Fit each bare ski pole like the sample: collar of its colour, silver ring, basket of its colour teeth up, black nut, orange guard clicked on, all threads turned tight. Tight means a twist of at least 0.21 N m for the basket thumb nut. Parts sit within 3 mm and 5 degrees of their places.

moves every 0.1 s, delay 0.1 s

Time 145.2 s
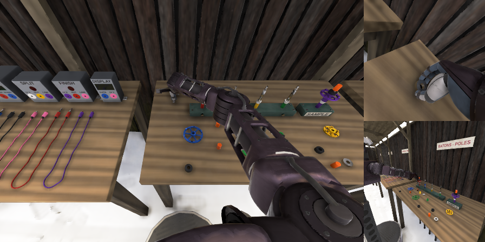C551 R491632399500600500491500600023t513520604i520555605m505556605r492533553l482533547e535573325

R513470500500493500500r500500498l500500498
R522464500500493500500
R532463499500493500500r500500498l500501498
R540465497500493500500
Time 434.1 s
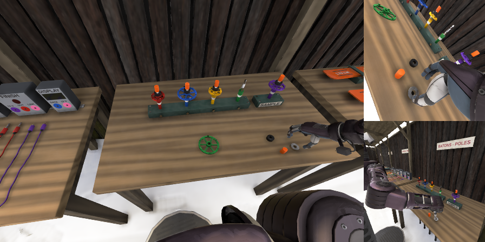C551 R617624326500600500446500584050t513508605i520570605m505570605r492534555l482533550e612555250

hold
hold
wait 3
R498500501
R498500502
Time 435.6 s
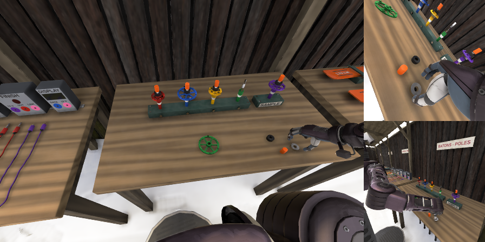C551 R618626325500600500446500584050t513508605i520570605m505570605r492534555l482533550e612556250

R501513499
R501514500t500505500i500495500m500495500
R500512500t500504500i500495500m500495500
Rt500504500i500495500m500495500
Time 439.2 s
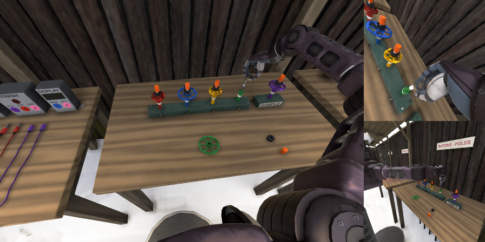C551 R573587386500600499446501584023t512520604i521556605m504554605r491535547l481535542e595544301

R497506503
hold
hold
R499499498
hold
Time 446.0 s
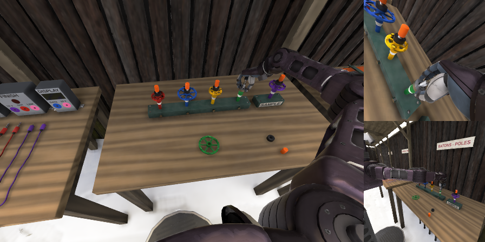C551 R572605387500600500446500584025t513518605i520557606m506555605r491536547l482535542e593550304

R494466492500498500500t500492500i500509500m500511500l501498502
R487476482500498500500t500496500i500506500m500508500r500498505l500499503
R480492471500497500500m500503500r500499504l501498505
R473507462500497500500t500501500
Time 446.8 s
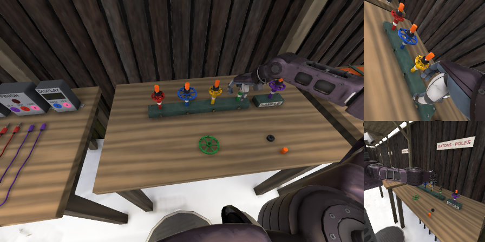C551 R556600366501600501440500580042t513512605i520566606m506566605r492534553l482533549e602547291

R468525456499497501500r500500502l500500501
R468525456499497500500
R468525457
R470526459499498500500
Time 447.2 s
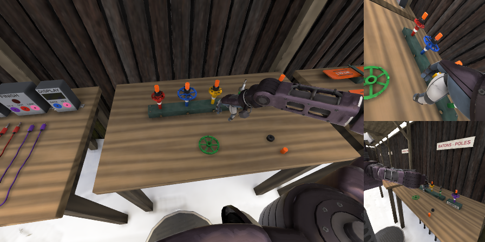C551 R543611348501600500437500578042t513512605i520566606m506566605r492534555l482533550e605549286

R472525462500497501500
R476523468500497501500
R481519475500498500500
R486516482499498500500
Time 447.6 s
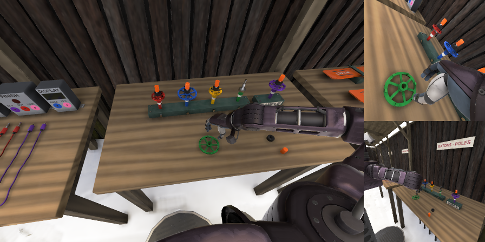C551 R532620334500600500435500576042t513512605i520566606m506566605r492534555l482533550e604552288

R490512488500497500500e496502507
R495507494500498500500
R498502498
hold
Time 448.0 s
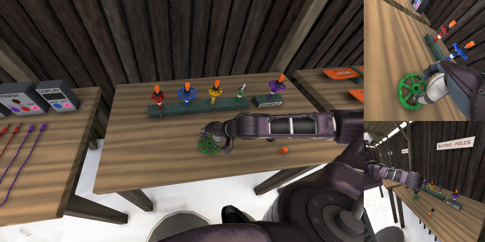C551 R529625329500600500432500574042t513512605i520566606m506566605r492534555l482533550e602553291

hold
hold
hold
R499500501
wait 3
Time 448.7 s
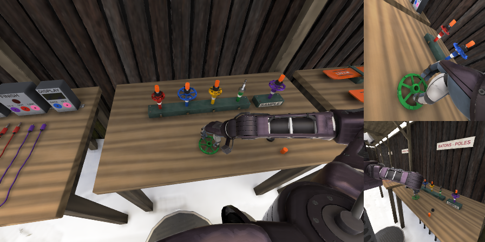C551 R529625330500600500433500574042t513512605i520566606m506566605r492534555l482533550e602553291

R500507500t499505500i500494500m500495500
R500514500
R500515499t500505500i500494500m500495500
R499512499t500505500i500493500m500495500
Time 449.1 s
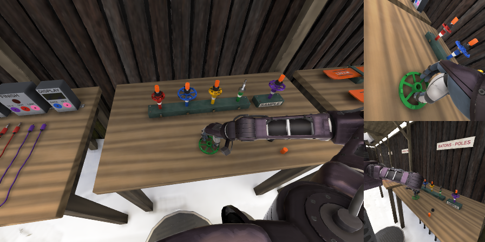C551 R529629330500600500433500574033t512516605i520561606m506562605r492534555l482533550e602554292

R499507499t500505500i500493500m500495500
Rt500505500i500493500m500495500
Rt500505499i500493499m500495500
Rt500501499i500493499m500495500
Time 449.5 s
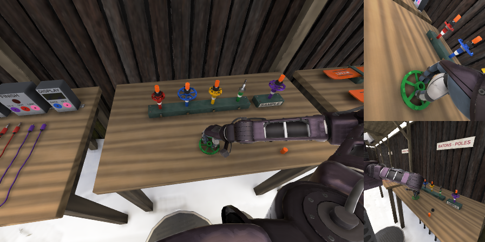C551 R529631330500600500432500574022t513520605i520554606m506557605r492534555l482533550e601555293

Ri500493500m500495500
Ri500499500m500495500
Rt500501500m500495500
Rt500501500m500495500
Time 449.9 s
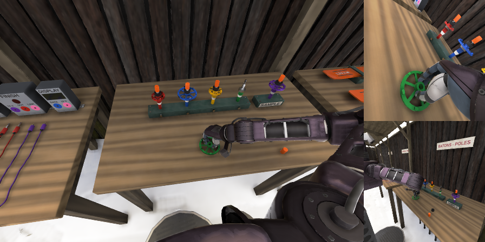C551 R529631330500600500433500574019t512519604i521550606m506551605r492534555l482533550e601555293

Rt500502500i499497499m499500500
Rt501510498i499494498m499498499
Rt502518496i498491497m499495497r500500497l501500498
Rt502522493i498490496m500492496
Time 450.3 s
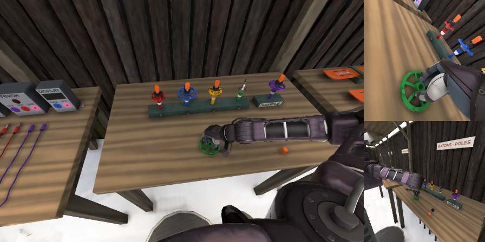C551 R530631330500600500433500574017t512519604i520549605m505549605r492534555l482533550e601555293

R499499500t502520494i498489496
R501491503500501500500t502520494i498488496r500500498l501500498
R504481507500502500500m499492497r500500498
R510472515500502500500r500500498l500500498
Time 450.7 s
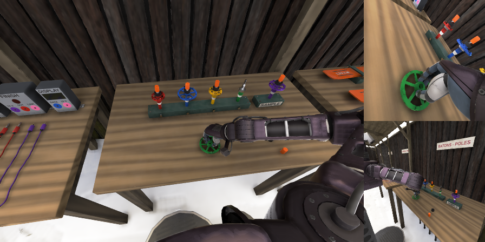C551 R530629330500600500433500574015t512521604i521549605m506549605r492534552l483533547e601555292

R515466522500502500500
R519464528500503500500t504519494r500500498l500500498
R521463532
R522464534500502500500
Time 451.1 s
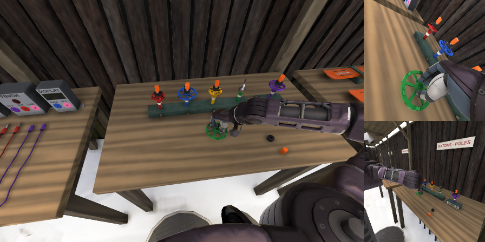C551 R537615340500600500436500577014t511522604i521549606m504548605r492534550l482533545e604550287

R523465535500502500500i497487495r500501498l500501499
R524467535500503499500
R525468537500503499500
R525469538500503500500
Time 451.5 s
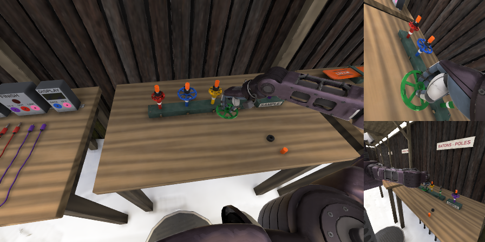C551 R548601355500600500439501579014t512522604i521549606m504548605r492535548l482534544e605548286

R525471538
R526473539501502500500r500501499l500501499
R527475539501503499500
R526479539500503499500
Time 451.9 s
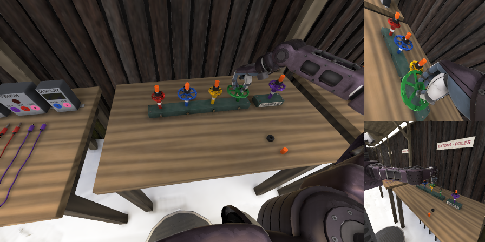C551 R558590369500600500441500580014t512522604i521549606m504548605r492535548l482534544e602546292

R525485537500503499500
R521497531
R516506523501503499500
R510511514501503499500
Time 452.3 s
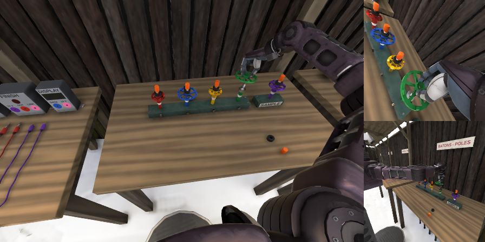C551 R569585385500600499444501583014t512522604i521549606m504548605r492535547l482535543e595545301

R505512506501503499500
R501508501
Re499494501
R499500499
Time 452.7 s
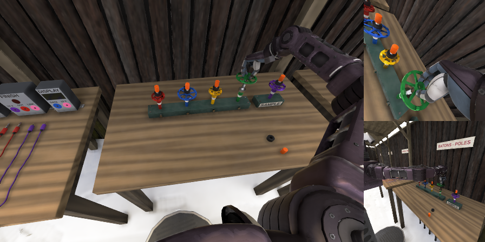C551 R571589388501600500446500584014t512522604i521549606m504548605r492535547l482535543e593546304

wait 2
R500501498
R500503497
R500504497
R500505498i497486494r499501500
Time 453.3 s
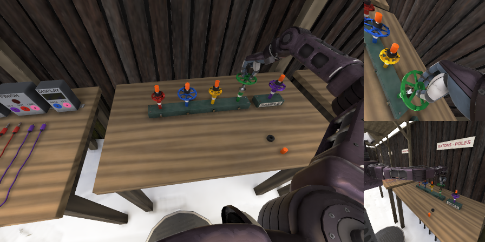C551 R572590388501600500446500584014t512522604i521549606m504548605r492535547l482535543e593547303

R499505499
R499505499
R499505499
R499505499
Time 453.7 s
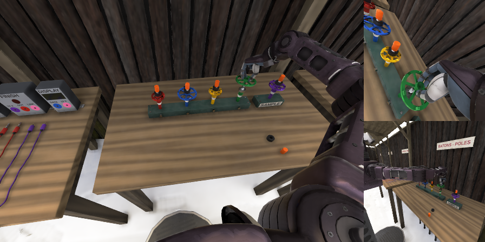C551 R572592388501600500447500584014t511522604i521549606m504547605r491536547l482535543e593547303

R499505499
R499505499
R499505499
R499505499
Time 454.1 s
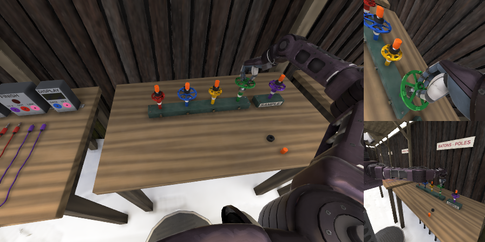C551 R572595388501600500446500584014t511522604i521548606m504547605r491536547l482535543e593548303

R499505499t505519494i496485494m501494497
R499506499
R499505499
R499505498
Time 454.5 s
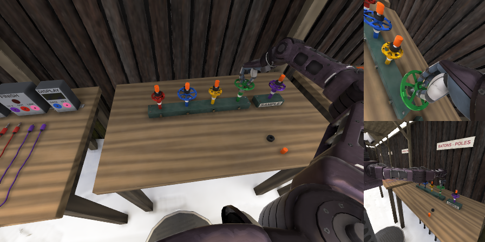C551 R572597388501600500446500584014t511522604i522548606m505547605r491536547l482535543e593549303

R499505498
R499505498
R499505498t507520494i494485493m499495497
R499505498
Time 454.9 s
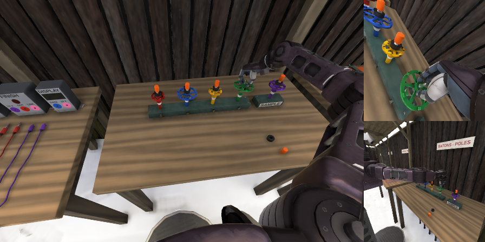C551 R572599388501600500446500584014t511521604i523548605m506548605r491536547l482535543e593550303

R499505498
R499505498i496485494
R499507498
R499499499
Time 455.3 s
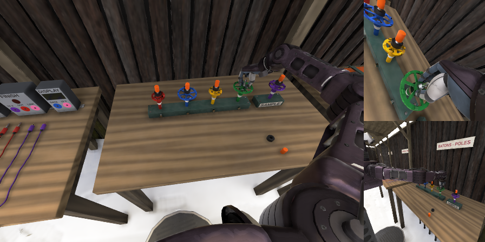C551 R572601388501600500447500584014t513521604i520549606m505547604r491536547l482535543e593551304

hold
hold
Rt503520494m500495498
hold
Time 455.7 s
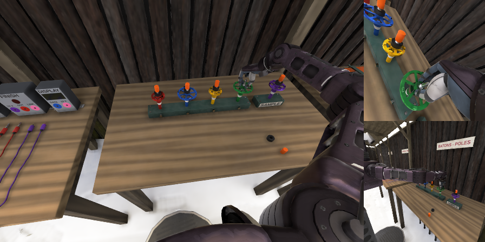C551 R572601388501600500446500584015t514521604i520549606m505547604r491536547l482535543e593550304

hold
hold
R499498499t502520494i497484493
R500498499
R500501499
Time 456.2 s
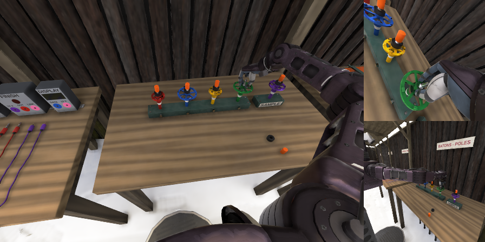C551 R572601388501600500446500584015t514521604i520549606m505548604r491536547l482535543e593550304

R499503499
R499505499t501520494m500496498
R499505499
R499505499
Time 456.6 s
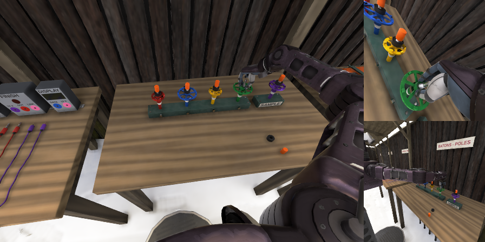C551 R572602388501600500446500584015t513521604i520549606m505547604r491536547l482535543e593551304

R499505499
R500506499
R499499500
R499499500
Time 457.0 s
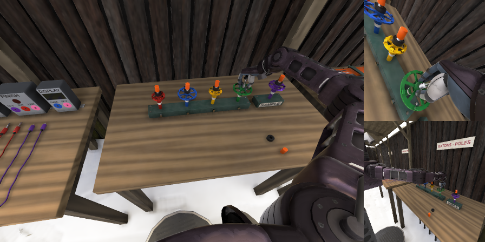C551 R572604388501600501446500584014t512521604i520548606m505548604r491536547l482535543e593552305

hold
hold
hold
hold
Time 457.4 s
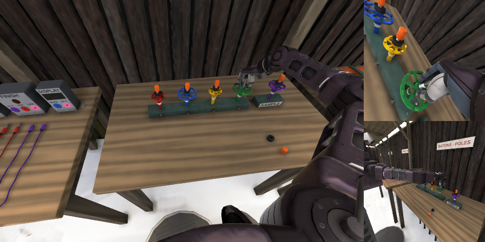C551 R572603388501600500446500584015t512521604i520548606m505548605r491536547l482535543e592551304

R500499499t502515496i498489496m500496499
R500497499t501505499i499496499m500499500
R499490499t500499500i500501500m500501500
R499480499t500497500i499503500m500503500
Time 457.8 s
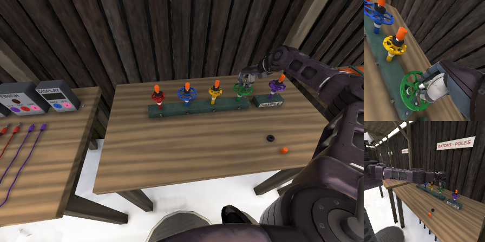C551 R572603388501600500446500584016t512521604i520549606m505548605r491536547l482535543e593551304

R500468498t500495500i500505500m500505500
R501460495t500485500i501521499m500521500r500498502l500500502
R504466489t501486500i500519499m500519500r500499502l500499503
R508479482t501494500i500513499m500514500r500498506l501498505
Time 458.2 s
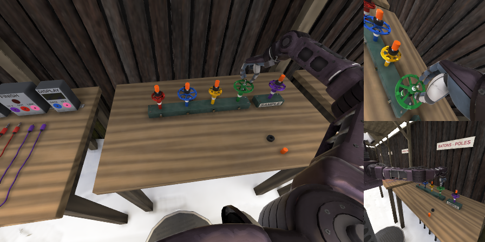C551 R572590387501600500446500584036t512512605i521561606m505560605r491535548l481535544e594548303

R513499472t501501500r500500504l500499503
R517515463r500500503l500500503
R520526458r500500502l500500501
R521529457l501500501
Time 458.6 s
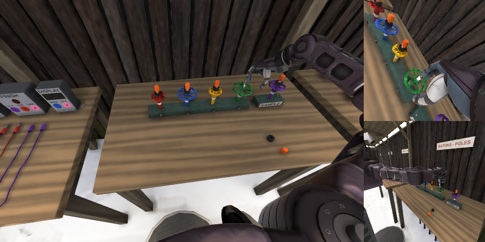C551 R578591375501600500447500585047t513509605i520569605m505569605r491535553l481533548e601547293

R520532457i500499500r500500502l501500501
R519532458
R520533459l500500501
R520534459e510498469
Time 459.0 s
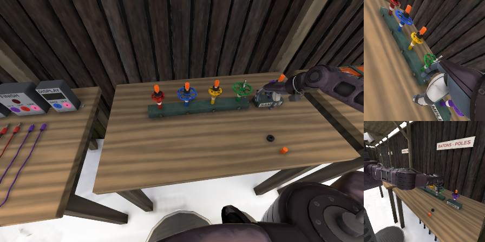C551 R587604358501600501447500584047t513510605i520569605m505569605r491534554l482533549e609547277

R518533462r500499501
R516530466
R514527471
R511523477
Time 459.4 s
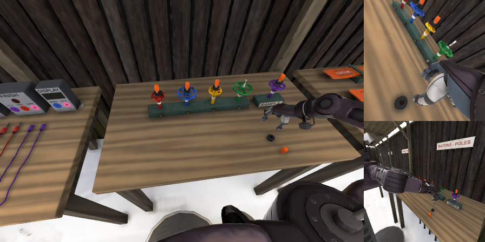C551 R593616344501600500447500584046t513510605i520568605m505569605r491534555l482533550e612545265

R507518485
R504513491
R501508496
hold
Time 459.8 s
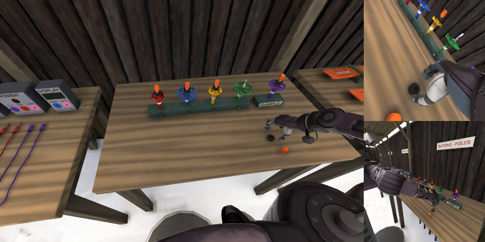C551 R597624336501600500446500584046t513510605i520568605m505569605r491534556l482533550e612545262

R498500500
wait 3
R498499500
hold
hold
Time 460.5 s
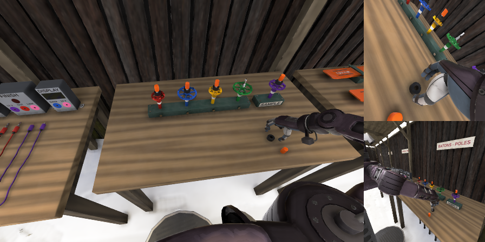C551 R597625336501600500446500584046t513510605i520568605m505569605r491534556l482533550e612545262

hold
R499506500t500505500i500495500m500495500
R499513500
R498515500i500495500
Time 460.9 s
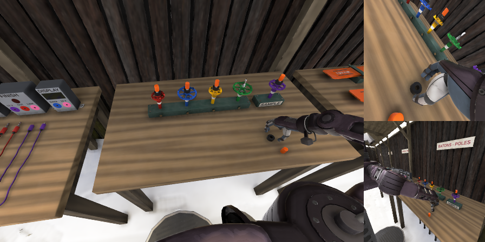C551 R597626336501600500446500584043t513511605i520566605m505567605r491534556l482533550e612546262

R498512500t500504500i500495500m500495500
R499507499t500504500i500495500m500495500
Rt500504500i500495500m500495500
Rt500505500i500495500m500495500
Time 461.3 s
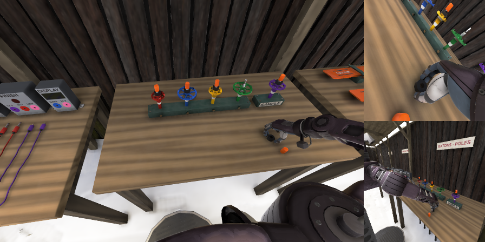C551 R597631336501600500446500584033t513516605i520561605m505561605r491534556l482533550e612547264

Rt500505500i500495500m500495500
Rt500505500i500495500m500495500
Rt499500500i500499500m500497500
Rt500508498i499497499m500498499r500500499
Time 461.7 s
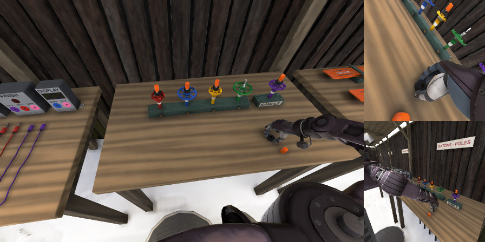C551 R597631336501600500446500584024t513519605i520556606m505556606r491534556l482533550e612547264

Rt501515496i499495498m500495498r500500498l501500498
Rt502521494i499492498m500493497r500500497
Rt502518495m500492497
Rt502518494i498490497m500490496r500500498l501500498
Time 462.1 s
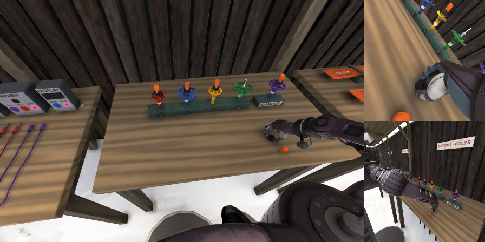C551 R597631336501600500446500584022t513521604i520556605m505556605r491534554l482533548e612547264

Rt501517495i498490497r500500498
R498498501r500500498l500500498
R497491503r500500498l500500498
R495481506
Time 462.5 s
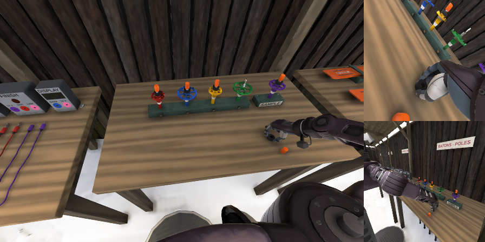C551 R597630336501600500446500584022t513521604i520555605m505556605r492533551l482533546e612547264

R492472514t502518495r500500498l500501498
R488466521
R483463528
R481461532r500501499l500501499
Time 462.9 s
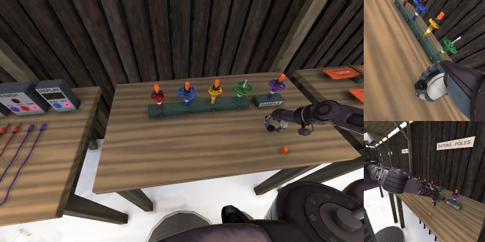C551 R594619343501600500446500584022t513521604i520555605m505556605r492533549l482534544e612545265

R481462535
R481464536
R480465537
R479467538r500501499
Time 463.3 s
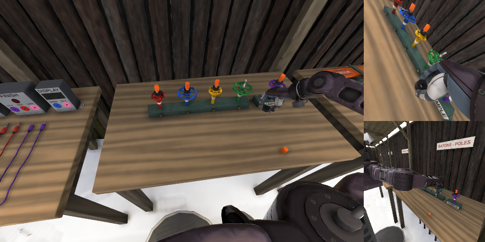C551 R588605355501600500446500584022t513521604i520555605m505556605r492534548l482535543e610546273

R478468539
R478470539e483500538
R479474538
R480479535
